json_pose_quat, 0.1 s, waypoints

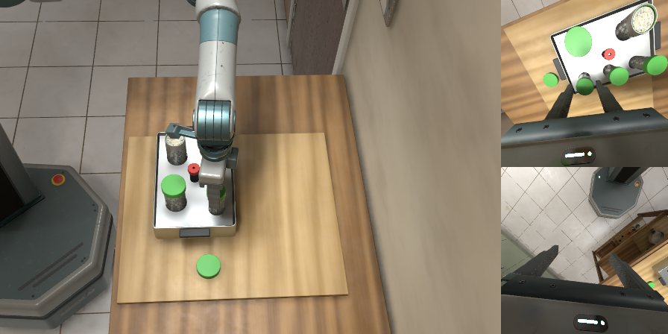R 441 -280 321, 0 0 -100, 0 100 0, 128. L 641 338 145, 1 0 -100, -64 77 0, 57. Base. Camera 1124 -74 1252, -37 39 -85, 68 73 4
{"right": {"position": [0.441, -0.280, 0.321], "rotation": [0.001, 0.000, -1.000, 0.000], "gripper": 0.128}, "left": {"position": [0.641, 0.338, 0.145], "rotation": [0.004, -0.342, 0.940, 0.001], "gripper": 0.057}, "base": [0.000, 0.000, 0.000]}

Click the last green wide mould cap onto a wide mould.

{"right": {"position": [0.440, -0.280, 0.321]}, "left": {"position": [0.657, 0.319, 0.177], "rotation": [0.004, -0.295, 0.956, 0.000]}, "base": [0.000, 0.000, 0.001]}
